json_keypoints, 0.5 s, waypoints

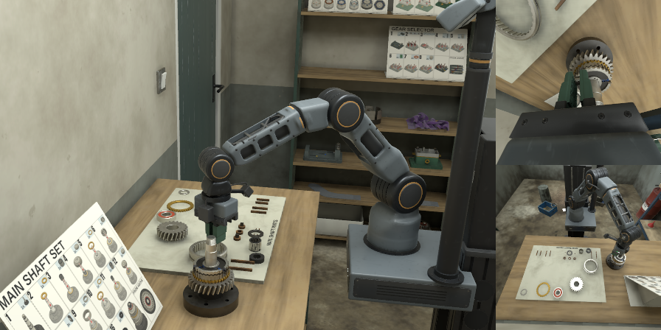R 515 266 153, -1 0 -100, -88 47 0, 9. Base. Camera 269 1510 793, 13 -93 -34, -99 -15 2
{"arm": {"points": [515.9, 266.1, 273.2, 528.0, 258.7, 153.1, 502.2, 272.6, 153.2]}, "base": [0.0, 0.0, 0.000]}

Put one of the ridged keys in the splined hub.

{"arm": {"points": [516.1, 268.4, 240.5, 524.4, 263.3, 120.5, 506.7, 272.7, 120.5]}, "base": [0.1, 0.0, 0.000]}
